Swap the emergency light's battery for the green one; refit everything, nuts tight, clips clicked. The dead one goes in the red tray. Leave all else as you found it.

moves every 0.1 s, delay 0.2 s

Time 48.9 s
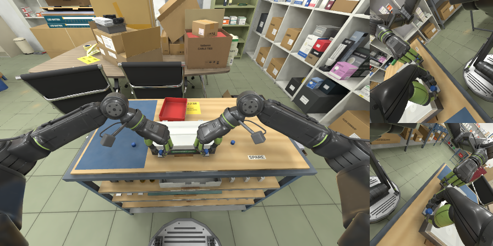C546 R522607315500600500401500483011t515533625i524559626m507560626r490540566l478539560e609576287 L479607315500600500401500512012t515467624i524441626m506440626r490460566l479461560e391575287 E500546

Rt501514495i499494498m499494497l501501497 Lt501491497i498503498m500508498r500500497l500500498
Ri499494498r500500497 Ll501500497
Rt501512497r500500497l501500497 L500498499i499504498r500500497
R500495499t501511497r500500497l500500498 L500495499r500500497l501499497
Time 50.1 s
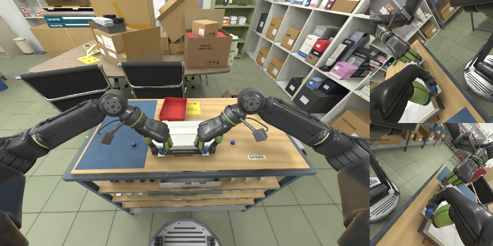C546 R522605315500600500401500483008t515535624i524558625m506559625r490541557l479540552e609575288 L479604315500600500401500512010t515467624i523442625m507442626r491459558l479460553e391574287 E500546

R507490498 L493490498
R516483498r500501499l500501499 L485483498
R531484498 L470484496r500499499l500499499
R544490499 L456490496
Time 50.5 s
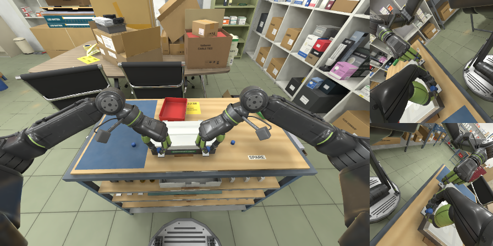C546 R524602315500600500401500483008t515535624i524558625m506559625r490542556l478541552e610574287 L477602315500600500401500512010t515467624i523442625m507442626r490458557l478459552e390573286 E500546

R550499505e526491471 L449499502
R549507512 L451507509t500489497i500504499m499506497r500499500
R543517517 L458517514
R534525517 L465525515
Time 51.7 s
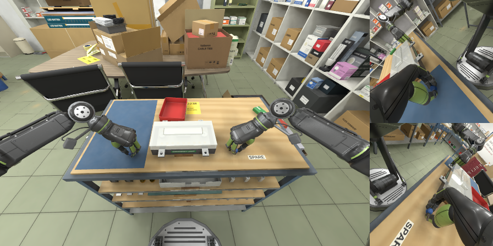C546 R555618322500600500401500483008t515535624i524558625m506559625r490543556l478542551e623574270 L445618321500600500401500512009t515466624i524442625m506442626r490457556l478458551e377572268 E500546

hold
Rt500511496i498494498
Rt500509497i499495498m500495498 Lt500491497m500505498
Rt500503499i500498499m500498499 Lt500497499i500501499m500502499
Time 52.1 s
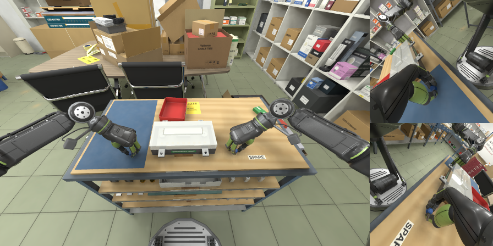C546 R555618322500600500401500483008t515535624i524558625m506559625r490543556l478542551e623574270 L446618321500600500401500512009t515466624i524442625m506442626r490457556l478458551e377572268 E500546

Rt501499500i500501500m500501500 Lt500501500i500499500m500499500
Rt501497500i500504500m500503500 Lt500503500i500496500m500497500
Rt500495500i500505500m500505500 Lt500505500i500495500m500495500
Rt500492500i500510500m500509500r500500503l501498503 Lt500509500i500491500m500490499r500502503l500502504
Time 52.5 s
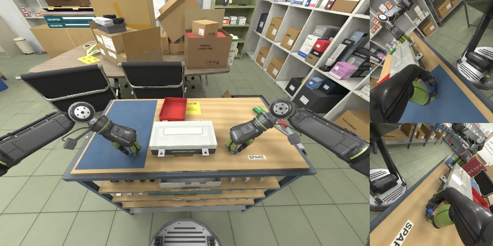C546 R555618322500600500401500483011t515533624i524559625m506560625r490543556l478542551e623574270 L446618321500600500401500512012t515467624i524441625m506440626r490457556l478458551e377572268 E500546

Ri500507500m500507500r500499503l500499503 Lt500506500m500493499r500503504l500501503
Rt500496500m500504500r500498507l501498505 Lt500503500m500496500r500501505l501502506
Rr500499504l500499503 Lr500501503l500500503
Li499500500l500500503
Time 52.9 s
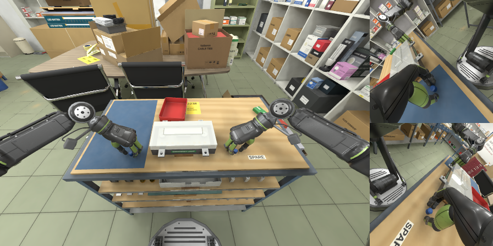C546 R555618322500600500401500483027t515526624i524568625m506569625r490542559l478541553e623574270 L446618321500600500401500512028t515475624i524433625m506432625r490459559l478459554e377572268 E500546

R500497499r500500502l500500502 L500497499r500500502l500500502
R500488499 L500488499r500500502
R500478499r500500502 L501476499t500506500i500493500m500494500r500500502
R500472499r500500502l501500502 L505466499t500509500i500491500m500491500r500500502l501500501
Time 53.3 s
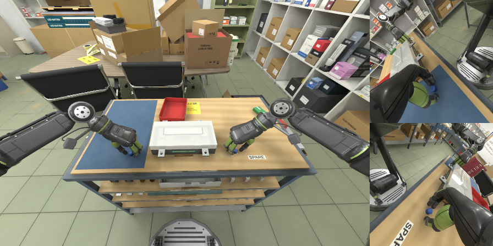C546 R555618322500600500401500483028t515525624i524568625m506569625r490541563l478540557e623574270 L446617320500600500401500512028t515475624i524432625m506432626r490459562l478460558e377572268 E500546

R501470500r500500502 L510459500r500500502
R501471503 L517458502500499500500r500500502l500501501
R501472508500501500500t500493500i500507500m501507500 L522461503500495500500l500501501
R503474519500505500500 L526473505500482500500
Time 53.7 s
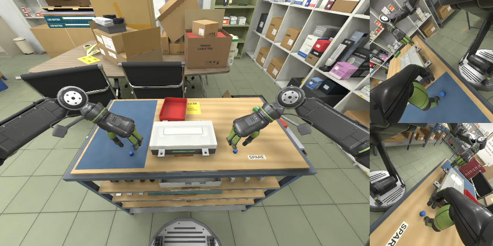C546 R555606322500600500401500483028t515525624i524568625m506569625r490541565l479540559e623571272 L449602321500600500401500512045t515483624i524424625m506423626r490460565l479460559e378569271 E500546

R504477529500509500500 L530485507500470500500
R504483530500509500500e491492516 L533493509500464500500e506493510
R503489524500507500500 L535497511500462500500
R502495513500504500500 L536499511500462500500
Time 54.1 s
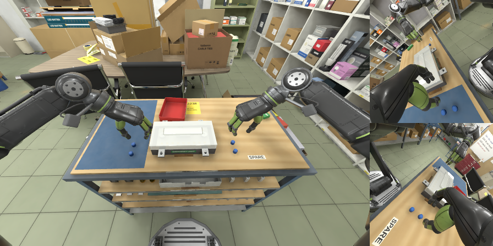C546 R557596332500600500400500492041t515519624i524575625m507576625r490541566l479540559e620568277 L460592324499600500402499481046t515484624i524423625m506423626r490460566l479461560e381567277 E500546

R501498504 L537500510500463500500
L537499511500463500500
L538499511501462499500
L537499512501462500500
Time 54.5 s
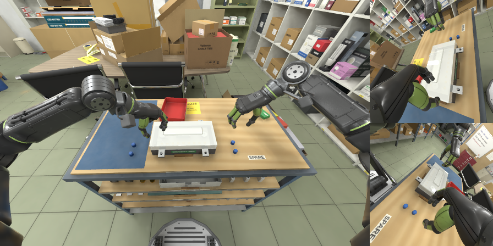C546 R558594337500600499400500497042t515518624i524575625m507576625r490541566l479540559e618567280 L476592329499600499427499432046t515484624i524423625m506423626r490460566l479461560e388565286 E500546

L536499511500462500500
L534499511500463500500
L531500509501466500500e555489526
L521506506501478500500e535486515
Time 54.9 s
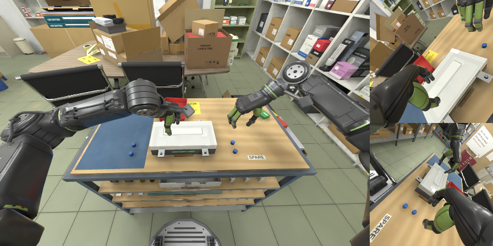C546 R557594337500600499400500497042t515518624i524575625m507576625r490541566l479540559e618567280 L492592334500600499474499403046t515484624i524423625m506423626r490460566l479461560e408564302 E500546

L509510502500490500500e516492506
L501508500e503501501
hold
hold
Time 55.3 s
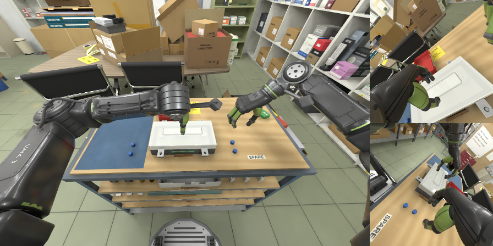C546 R557594337500600499400500497042t515518624i524575625m507576625r490541566l479540559e617566280 L499595336500600500502500400046t515484624i524423625m506423626r490460566l479461560e423560310 E500546

L500501499500500500500
L500500499
hold
hold
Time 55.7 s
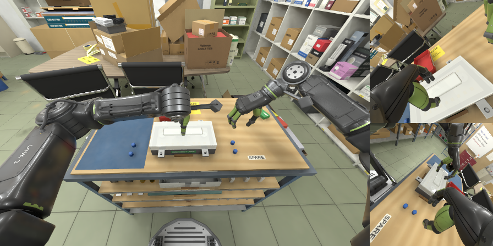C546 R557595337500600499400500497042t515518624i524575625m507576625r490541566l479540559e618567280 L500596337500600500502500400046t515484624i524423625m506423626r490460566l479461560e424561310 E500546

hold
R498499499 L498499498
L498499498
R498499499 L498498499
hold
